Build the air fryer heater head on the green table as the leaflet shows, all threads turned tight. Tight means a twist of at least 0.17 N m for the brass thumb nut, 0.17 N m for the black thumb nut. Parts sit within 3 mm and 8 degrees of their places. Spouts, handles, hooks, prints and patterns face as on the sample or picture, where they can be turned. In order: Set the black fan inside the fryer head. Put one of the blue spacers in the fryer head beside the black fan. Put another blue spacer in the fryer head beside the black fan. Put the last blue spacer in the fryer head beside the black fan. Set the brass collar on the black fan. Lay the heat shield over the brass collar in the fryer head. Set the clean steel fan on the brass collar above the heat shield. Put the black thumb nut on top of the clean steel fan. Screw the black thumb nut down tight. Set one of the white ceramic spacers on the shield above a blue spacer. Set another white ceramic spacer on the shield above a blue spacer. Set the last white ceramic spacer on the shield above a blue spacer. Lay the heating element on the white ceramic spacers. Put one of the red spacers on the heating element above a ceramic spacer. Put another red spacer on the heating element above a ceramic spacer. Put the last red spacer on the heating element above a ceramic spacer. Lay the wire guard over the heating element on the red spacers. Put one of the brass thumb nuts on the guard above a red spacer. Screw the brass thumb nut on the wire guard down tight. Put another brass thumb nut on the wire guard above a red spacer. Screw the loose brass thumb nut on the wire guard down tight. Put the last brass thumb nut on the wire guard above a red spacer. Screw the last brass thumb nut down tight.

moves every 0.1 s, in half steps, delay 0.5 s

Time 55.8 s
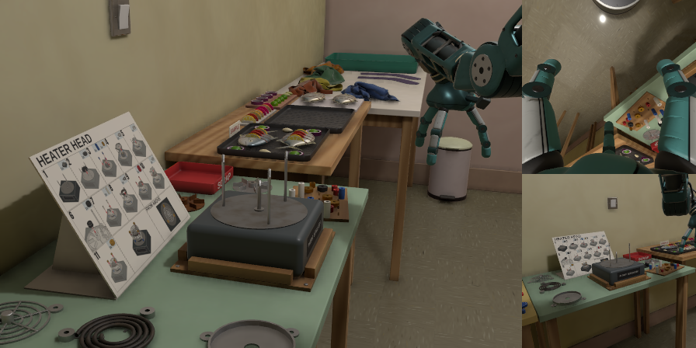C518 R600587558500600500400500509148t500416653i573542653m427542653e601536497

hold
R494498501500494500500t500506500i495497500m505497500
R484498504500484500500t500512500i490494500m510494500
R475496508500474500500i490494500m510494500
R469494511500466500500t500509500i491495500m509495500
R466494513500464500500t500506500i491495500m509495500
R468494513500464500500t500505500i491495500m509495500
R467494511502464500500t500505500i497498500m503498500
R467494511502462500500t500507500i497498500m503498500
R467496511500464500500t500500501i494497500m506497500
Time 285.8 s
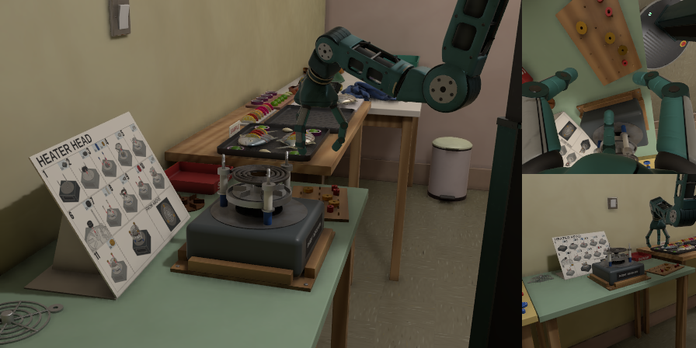C518 R534594589500600499538499408086t500441653i541523653m458524653e592549533

R532550564502528500500t500513500i490494500m511494500
R523544543502522500500t500513500i495497500m505497500
R512536525502516500500t500513500i496498500m505497500
R505522509502510500500t500513500
Rt500503499i494497498m507496498
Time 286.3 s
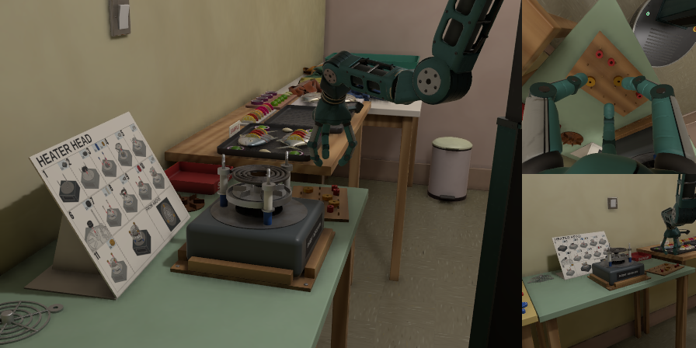C518 R546608611500600499507499400052t500457653i525515653m473516653e589547542

Rt500501500i499500500m501499500
Rt500503500
Rt500504500
R500510498
R500524498
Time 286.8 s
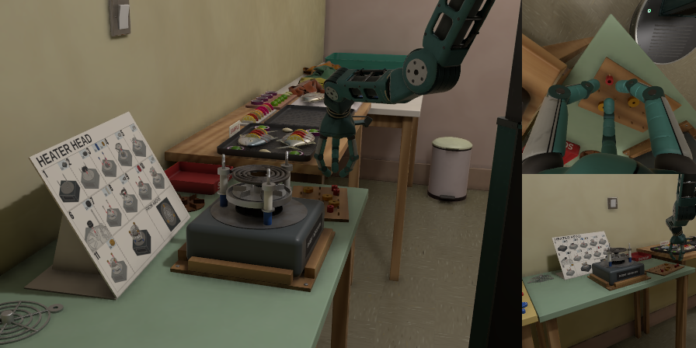C518 R550618620500600500491500400026t500477653i518510653m482510653e586544550

R500534498
R500538500
R500534500
R500528500
R500518500
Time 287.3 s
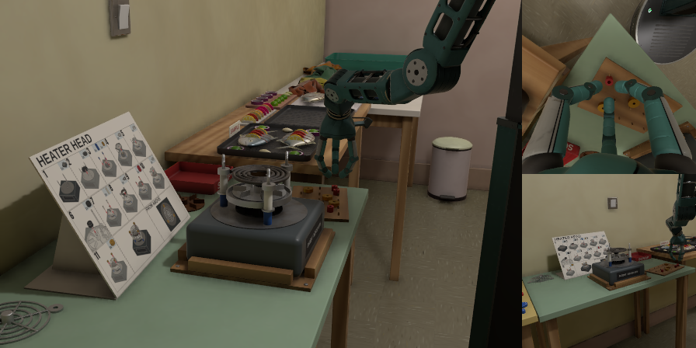C518 R550619619500600500491500400023t500479653i517510653m483510653e586544550

hold
hold
Rt500502500i499499500m501499500
Rt500505500i495497500m505497500
Rt500505500
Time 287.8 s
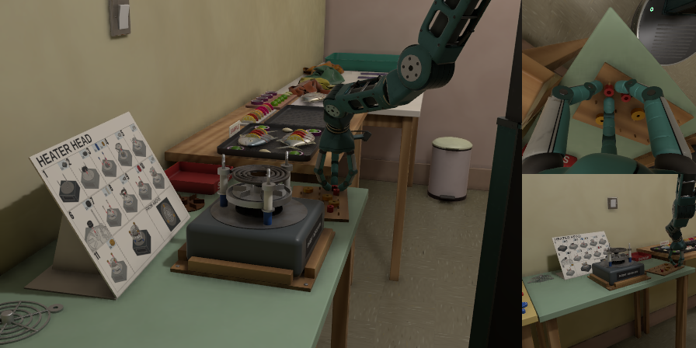C518 R550628619500600500491500400023t500480653i517510653m483510653e584542553

Rt500505500i495497500m505497500
Rt500505500i495497500m505497500
Rt500501499i499499499m501499499
Rt500504497i493496496m506496496
Rt500508495i488493493m511493493
Rt500511495i486492492m514492492
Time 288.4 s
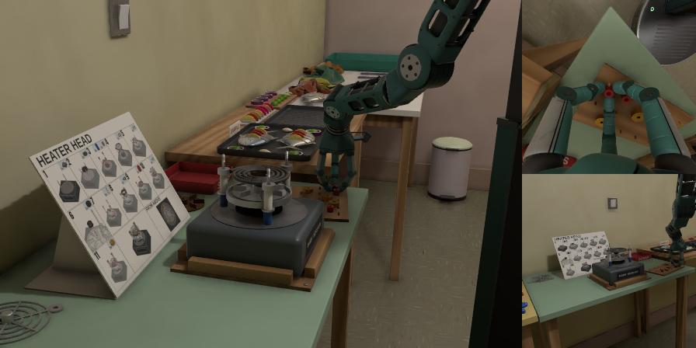C518 R550628619500600500492500400014t500484653i513508653m487508653e584542553

R498484498t500511495
R495462493
R480448473m512493493
R460446447
R445448429
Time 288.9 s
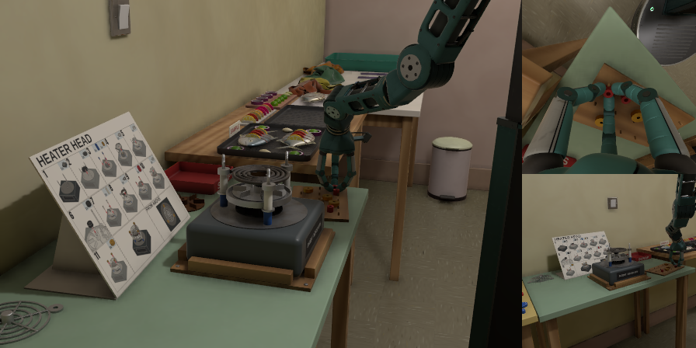C518 R550628619500600500492500400010t500486652i511506652m489507652e584542553

R438452422
R438454420
R438454420
R436454420
R436454420
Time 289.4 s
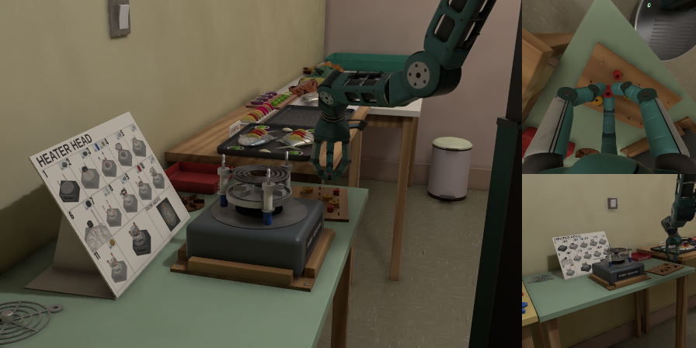C518 R544617612500600501492501400009t500486652i511506652m489506652e586545547

R436454420
R436454420
R438454420
R438454420
R438454420
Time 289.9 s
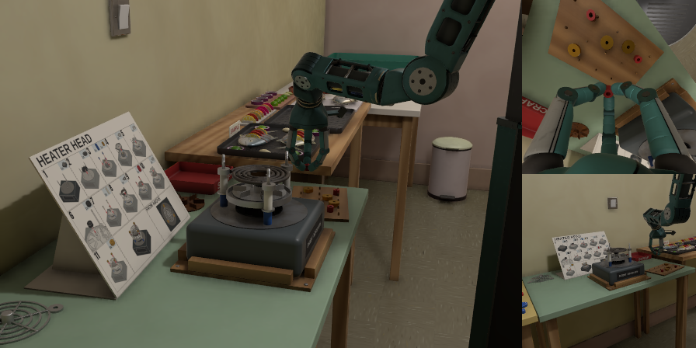C518 R528605591500600501491501400009t500486652i511506652m489506652e583546538

R438452420
R438452420
R436454420
R436454420
R438454420i488492493m511492493
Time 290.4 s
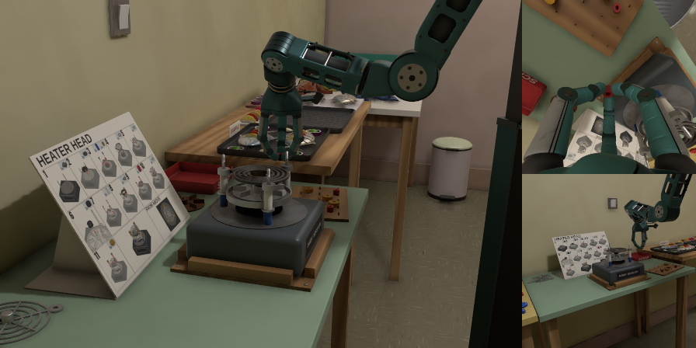C518 R511592569500600501491501400009t500486652i511506652m489506652e573544533

R440456424i488492493m511492493
R445460429i488492493m511492493
R457480444i488492493m511492493
R470502462498500500500i488491493m511492493
R485510482i488491493m511492493
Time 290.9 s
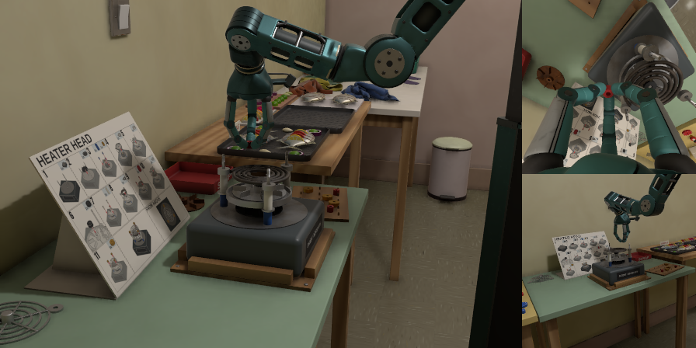C518 R494580548500600501491501400009t500486652i511506652m489506652e559537527

Ri488491492m511492493
Ri488491492m511492493
Ri489491492m511491493
Ri489491493m511491493
R502508500i489491493m511491493
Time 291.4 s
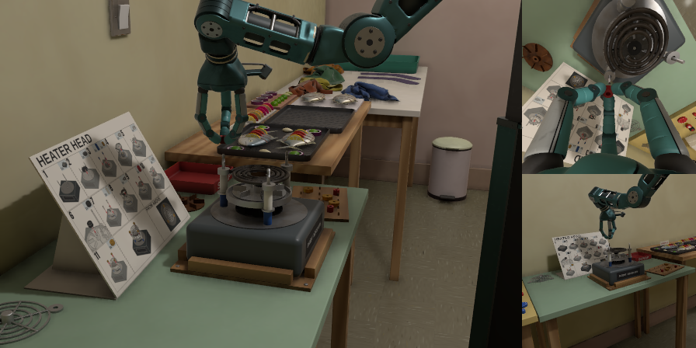C518 R483575533500600500491500400009t500486652i511506652m489506652e547527520

R504516499i489491493m511491493
R504520499i489491493m511491493
R502518500i489491493m511491494
R502516500i489491493m511491494
R500514500i489491493m511491493
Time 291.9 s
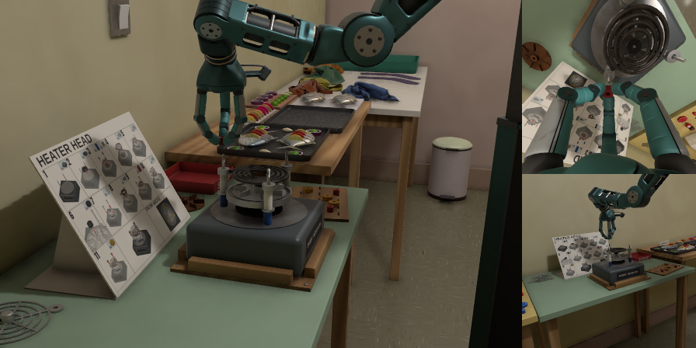C518 R482575533500600500491500400009t500486652i511506652m489506652e546527519

R500512500i489491493m511491493
R500512500i489491493m511491493
Ri489491493m511491493
Ri489491493m511491493
R500500500i489491493m511491493
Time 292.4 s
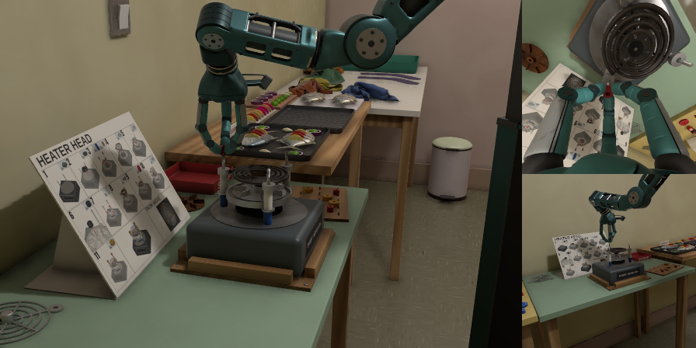C518 R483580533500600500491500400009t500486652i511506652m489506652e547527519

Ri489491493m511491493
Ri489491493m511490493
R500508500i489491493m511490493
R500520500i489491493m510490493
R500526500i489491493m510490493
R500524500i490491493m510490493
R500516500i490491493m510490493
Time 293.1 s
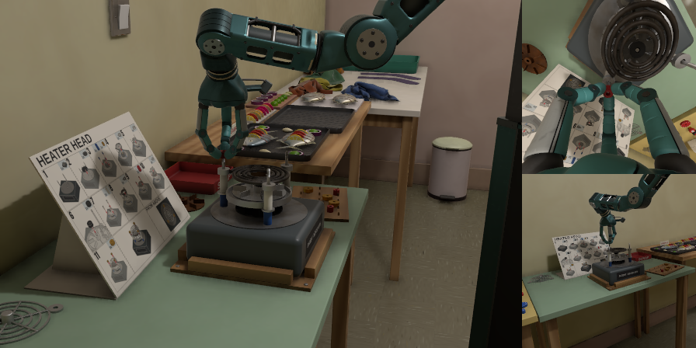C518 R483582533500600500491500400009t500486652i511506652m489506652e547528519

Ri490491493m510490493
Ri490490493m510490493
Ri490490493m510490493
Ri491491494m509491494
Rt500505498i496496497m504496497
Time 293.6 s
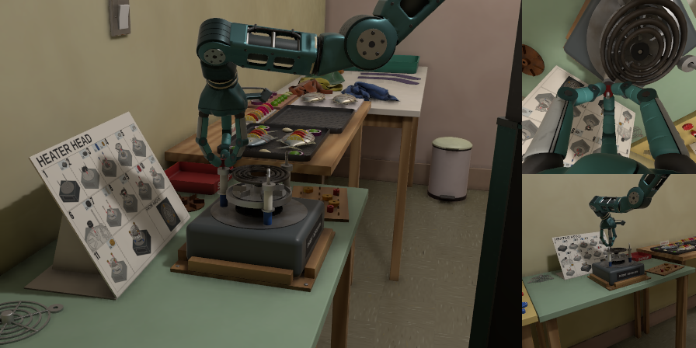C518 R483587533500600500491500400009t500486652i511506652m489506652e547528519

R500498500t500499500i501500500m499500500
hold
R500496500t500498500i501501500m499501500
R500484500t500498500i502501500m498501500
R500466500t500496500i503502500m497502500
R505452505
R510444513500496500500t500498500i503502500m497502500
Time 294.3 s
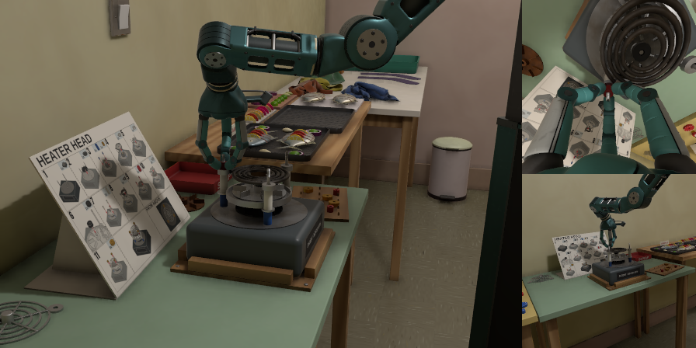C518 R483587533500600500491500400011t500485652i512507652m488507652e547528519

R525460531500492500500
R541490548500492500500i502501500
R556520565500492498500
R561534572500490500500
R563540574500490500500
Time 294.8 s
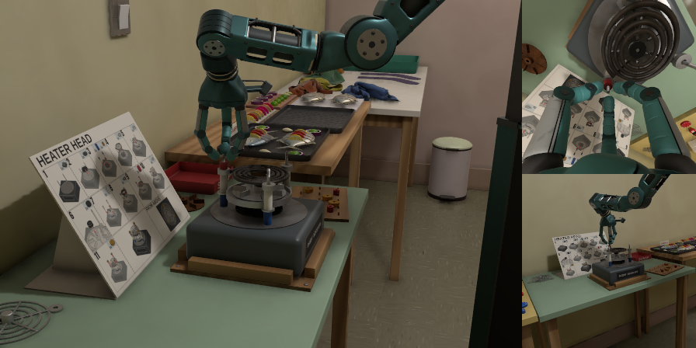C518 R483581534500600500491500400019t500481652i515508652m485509653e548528520

R563540574500492500500
R563538574502492500500
R563540574502490500500
R563540574502490500500
R563540574500492500500
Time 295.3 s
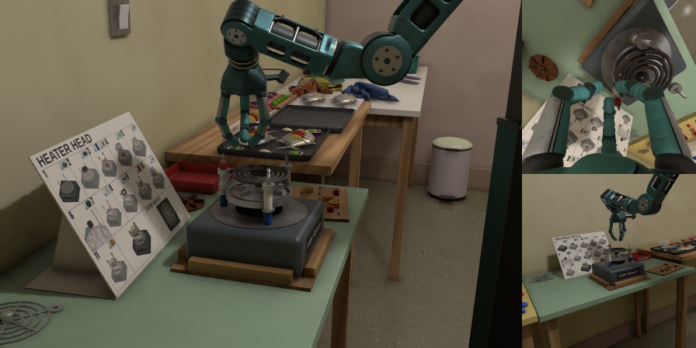C518 R494580547500600500499500400023t500480652i517510652m483510653e559537526

R563538574500492500500
R563538574500490500500
R563540574502490500500
R563540574502492500500
R563540574502492500500
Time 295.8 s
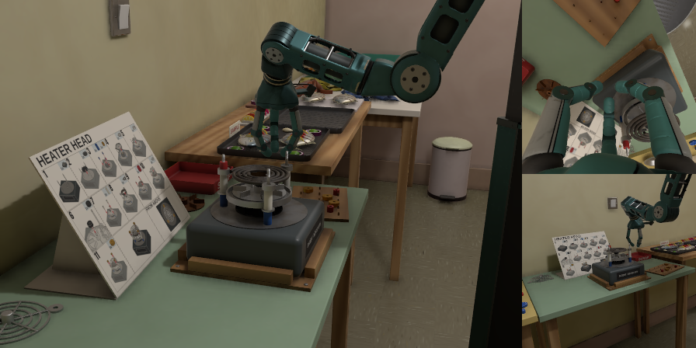C518 R511590566500600500508500400023t500480652i517510652m483510653e575545531

R563538574500492500500
R563538572500490500500
R563540574502490500500
R559540568502492500500
R553538561502492502500
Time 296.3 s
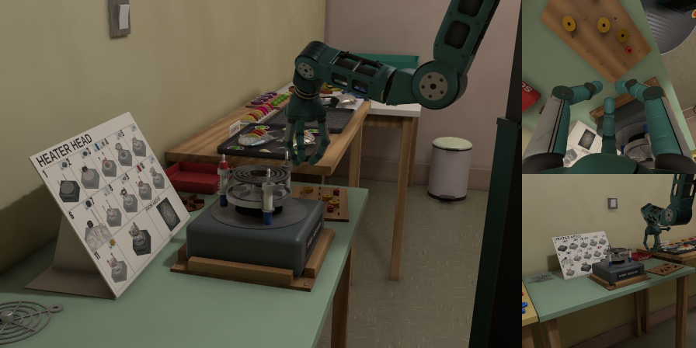C518 R528601586500600499516499401023t500480652i517510652m483510653e587548534

R539536545502494502500
R522534525502496500500
R507522509
R502508502
R500500500
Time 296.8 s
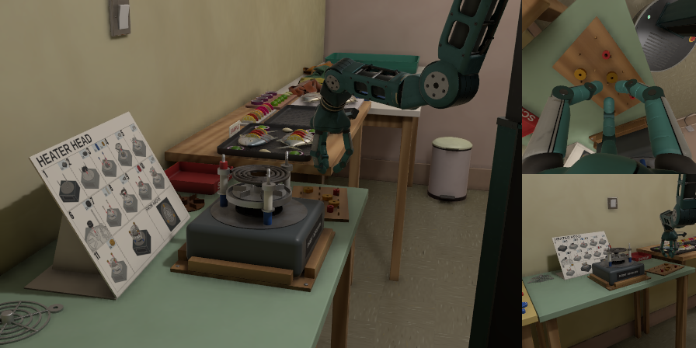C518 R545611605500600499524499403023t500480652i517510652m483510653e592548539

hold
hold
R500516500
R500536500
R500546500
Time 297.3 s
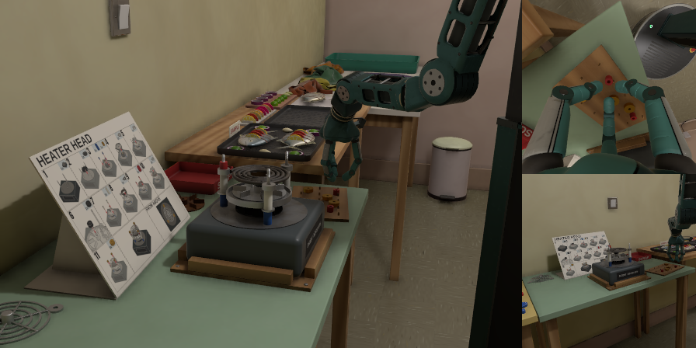C518 R550618612500600500527500404023t500480652i517510652m483510653e593548542

R500544500
R500530500
hold
hold
hold
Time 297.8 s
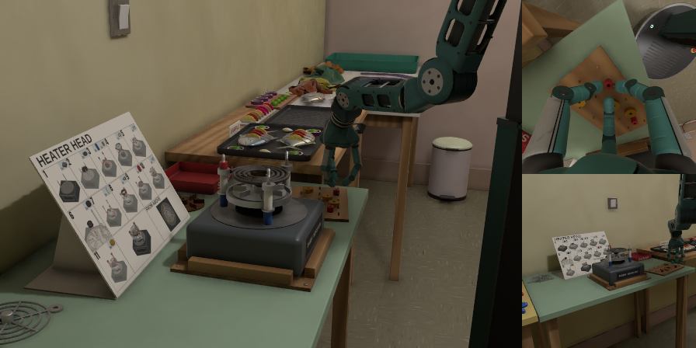C518 R550623612500600500527500404023t500480652i517510652m483510653e592548542

Rt500501500i499500500m501499500
Rt500505500i496498500m504498500
hold
Rt500505500i496498500m504497500
Rt500505500i496497500m505497500
Rt500505500i496498500
Rt500501499i499499499m502499499
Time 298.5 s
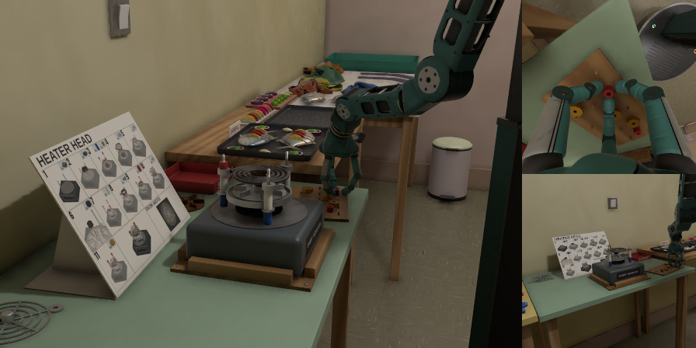C518 R550628612500600500527500404022t500480652i517510652m483510652e591547544

Rt500505497i494496496m507496496
Rt500509495i489493493m512493493
Rt500512494i486492492m514492491
hold
R499484496500498500500t500510495
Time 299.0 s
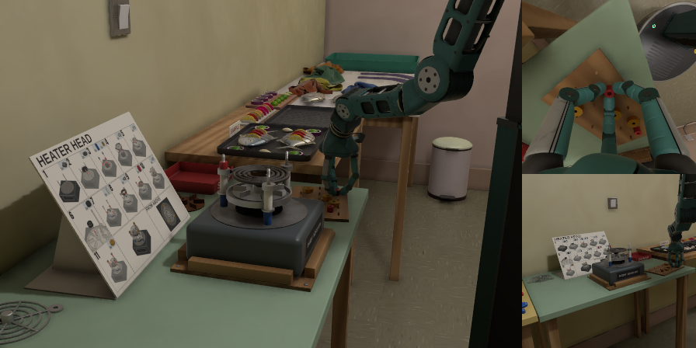C518 R550628612500600500527500404012t500486653i513507653m488507653e591547544

R497464494
R488448475500498500500m513493493
R479440451500496500500
R469440430
R466440420498496500500
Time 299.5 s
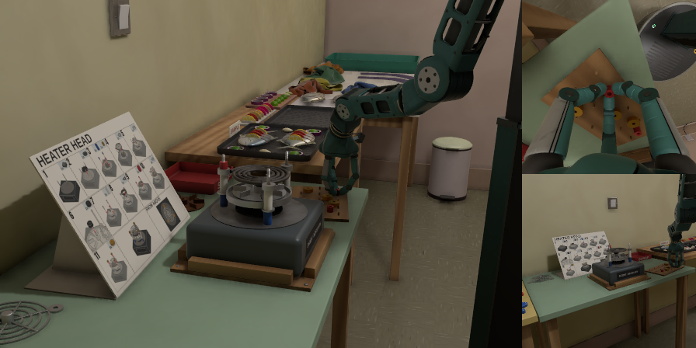C518 R550628612500600500527500404010t500487652i512507652m489506652e591547544

R464442418498494500500
R464442418498494500500
R464442418500494498500
R462442419
R462442419498496500500
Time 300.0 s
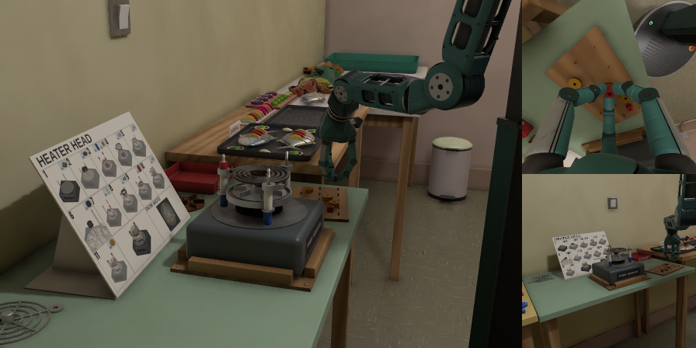C518 R546615603500600501530501404010t500487652i512507652m489506652e595549536

R462442419498494500500
R464442418498494500500
R462442419498496500500
R462442419498496500500
R462442417498494500500
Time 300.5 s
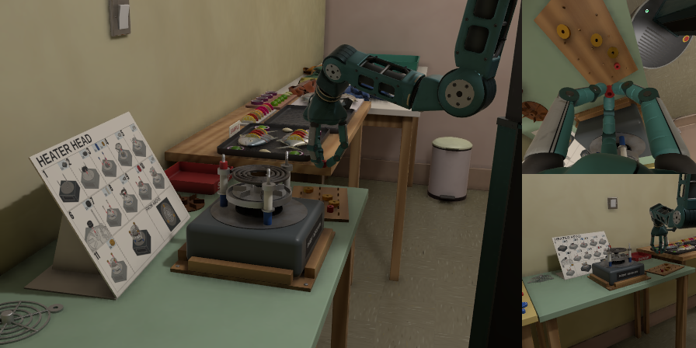C518 R537599581500600501534501406010t500487652i512507652m489506652e598550528

R461446415498494498500
R461452413498496498500
R458464409500496500500
R458476405500494500500
R457490403498494500500
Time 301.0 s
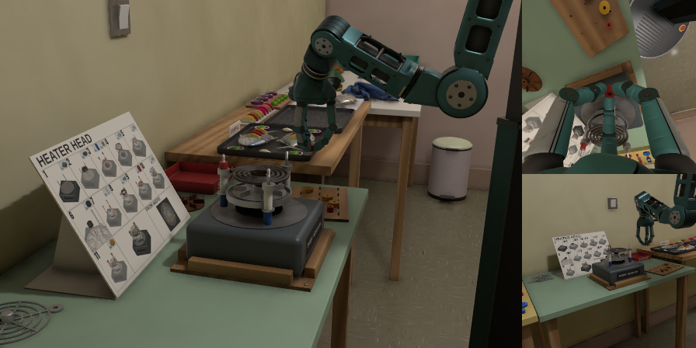C518 R527584559500600501538501407010t500487652i512507652m489506652e593550526

R456502403498494500500
R458508409
R461512415498496500500
R470510432498496500500
R479508453
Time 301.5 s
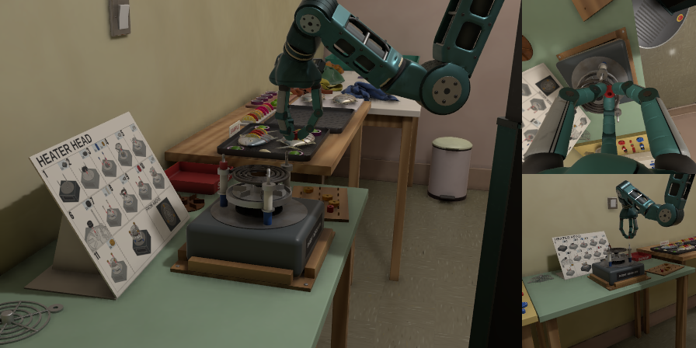C518 R517573536500600501542501409010t500487652i512507652m489506652e582547522

R488504475
R497500490
hold
hold
R501510504
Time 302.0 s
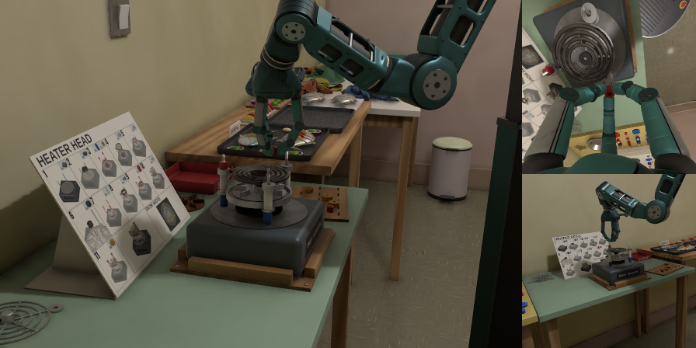C518 R506575513500600500546500411010t500487652i512507652m489506652e572544513

R501520506
R501522504
R500518502
R500514500
R500512500
